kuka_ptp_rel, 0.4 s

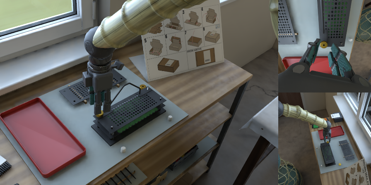R joints 148 -13 0 105 16 -44 116, 728 -123 129, 0 0 -100, -86 51 0, 36. Torso joints 526. Base. Camera 283 406 798, 37 -65 -66, -82 -57 9

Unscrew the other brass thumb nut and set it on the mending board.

PTP_REL {A1 -0.39, A2 0.57, A3 0.58, A4 -0.15, A5 -1.37, A6 0.32, A7 4.48}
